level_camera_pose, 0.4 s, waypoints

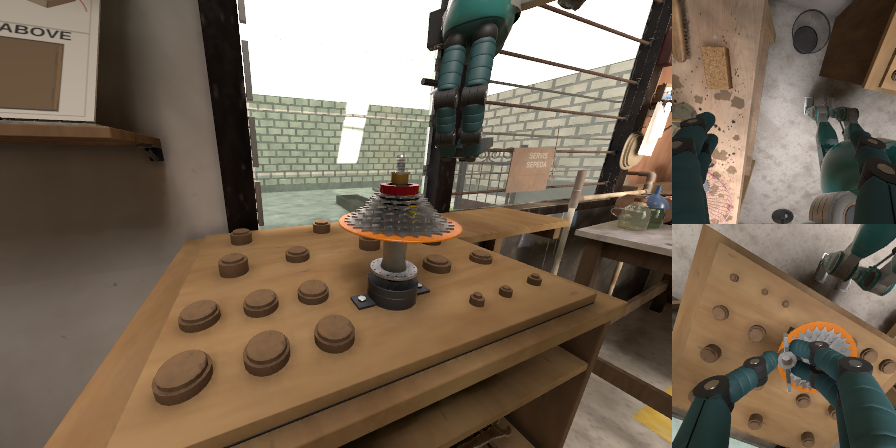R 138 -13 267, 1 100 -1, -60 0 -80, 10, tips 0 -13 146, 12 13 147, -12 14 146. L -419 -180 -101, 0 100 0, 87 0 50, 126, tips 0 75 145, 12 -74 147, -12 -74 147. Base. Head -30 16. Camera 181, 0 27 96, 100 0 0
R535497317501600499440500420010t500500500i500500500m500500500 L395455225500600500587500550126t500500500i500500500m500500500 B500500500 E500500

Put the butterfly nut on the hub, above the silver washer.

R520494315502600499512499401000t500505498i500493498m500496499
